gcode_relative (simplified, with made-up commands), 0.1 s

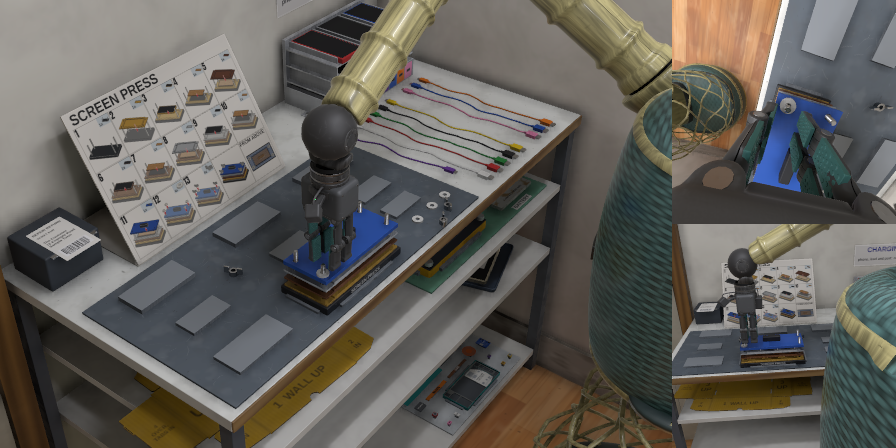R 607 183 113, 0 0 -100, 97 -24 0, 29. Base. Camera 80 1346 1107, 33 -74 -59, -91 -40 0

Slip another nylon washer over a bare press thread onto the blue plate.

G91 G1 X-4.7 Y-20.7 Z5.2
